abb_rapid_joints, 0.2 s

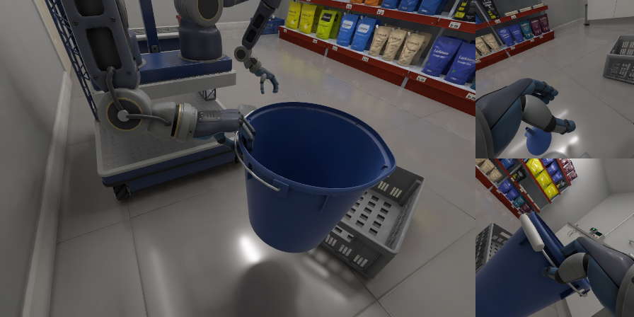R joints 2 50 2 110 -82 -66 20, 684 46 460, 16 54 -83, 24 79 56, 1, tips 13 28 104, 15 42 105, 4 41 103, -11 40 102. L joints 101 73 -25 122 -65 -74 47, 135 489 274, 54 -9 -83, -13 -99 3, 56, tips 13 -5 105, 18 -74 105, 4 -73 105, -10 -74 102. Torso joints 105. Camera 1003 -139 735, -67 36 -65, 45 89 3
T_ROB_R: MoveAbsJ [2.4,50.2,1.8,110.5,-82.4,-65.8,20.2], vmax, fine, tool0;
T_ROB_R: g_MoveTo 1.5;
T_ROB_R: Set_thumb [12.7,27.6,104.4];
T_ROB_R: Set_index [15.4,42.3,104.8];
T_ROB_R: Set_middle [4.1,41.0,102.8];
T_ROB_R: Set_ring [-11.2,40.1,102.3];
T_ROB_L: MoveAbsJ [101.2,72.7,-24.7,122.1,-65.4,-73.9,47.1], vmax, fine, tool0;
T_ROB_L: g_MoveTo 56.2;
T_ROB_L: Set_thumb [12.9,-4.9,104.9];
T_ROB_L: Set_index [17.6,-73.8,105.4];
T_ROB_L: Set_middle [3.5,-73.4,105.2];
T_ROB_L: Set_ring [-10.3,-73.5,102.0];
Set_torso [104.6];

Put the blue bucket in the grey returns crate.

T_ROB_R: MoveAbsJ [-1.3,48.6,4.3,107.9,-79.9,-63.3,23.2], vmax, fine, tool0;
T_ROB_R: g_MoveTo 0.0;
T_ROB_R: Set_thumb [14.9,58.6,89.4];
T_ROB_R: Set_index [16.6,28.3,98.1];
T_ROB_R: Set_middle [4.3,37.3,100.8];
T_ROB_R: Set_ring [-9.3,34.7,99.7];
T_ROB_L: MoveAbsJ [98.7,74.0,-29.4,118.2,-68.0,-69.9,46.5], vmax, fine, tool0;
T_ROB_L: g_MoveTo 49.1;
T_ROB_L: Set_thumb [12.9,-6.9,104.8];
T_ROB_L: Set_index [17.6,-68.8,105.3];
T_ROB_L: Set_middle [3.5,-68.4,105.2];
T_ROB_L: Set_ring [-10.4,-69.0,102.0];
